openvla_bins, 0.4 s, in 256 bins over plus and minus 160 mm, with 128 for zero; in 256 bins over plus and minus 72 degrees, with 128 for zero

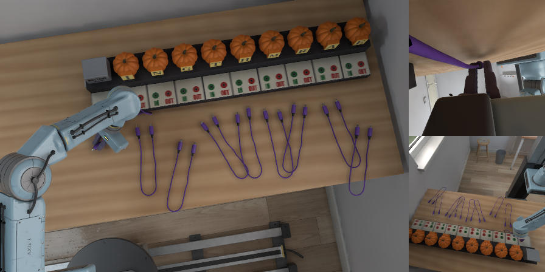R -329 21 1189, -54 58 60, 66 74 -12, 11. Base. Camera 1200, 0 -15 -99

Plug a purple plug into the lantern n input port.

134 117 89 142 132 120 0 128 128 128
